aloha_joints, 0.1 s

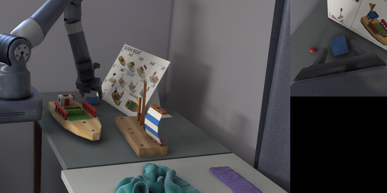R joints -29 60 97 -50 -19 -152, 493 307 42, 36 49 -79, 81 -59 1, 78. Torso joints 577. Base. Camera -253 -1737 689, 43 86 -28, 90 -43 8
[-0.509, 1.046, 1.700, -0.880, -0.338, -2.646, 0.71, 0.577, 0.000, 0.000, 0.000]

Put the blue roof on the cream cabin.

[-0.516, 1.092, 1.664, -0.843, -0.344, -2.678, 0.71, 0.577, 0.000, 0.000, 0.000]
